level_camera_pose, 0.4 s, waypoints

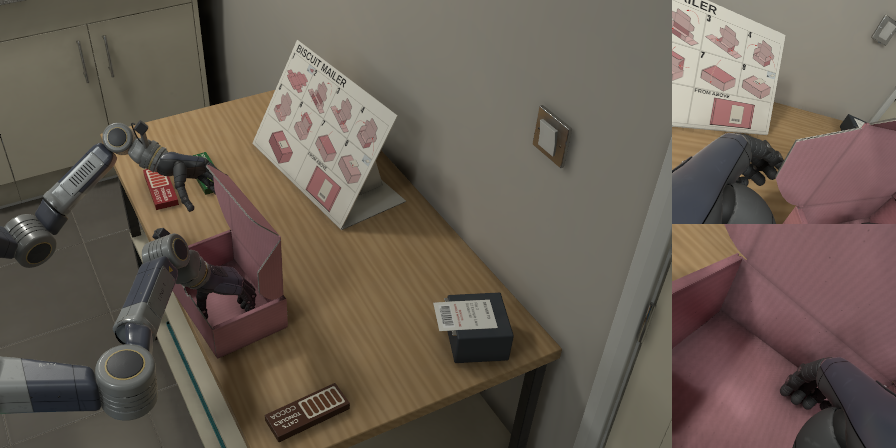R -238 1253 1195, -4 100 -2, 85 5 52, 69, tips 15 4 124, 21 89 125, 3 88 125, -13 90 122, -28 92 108. L -281 1127 1399, 46 50 -74, -85 1 -53, 71, tips 15 -4 125, 21 -89 126, 4 -90 126, -13 -90 122, -28 -92 108. Base. Camera 2092, 0 65 76, 100 0 0
R441813549496600498585505552069t500500500i500500500m500500500r500500500l500500500 L430782600546550426415501447071t500500500i500500500m500500500r500500500l500500500 B500500500

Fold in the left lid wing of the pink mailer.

R440816548495600497585506552070m501502501r500499500 L430782599546550426415501448070i501500500
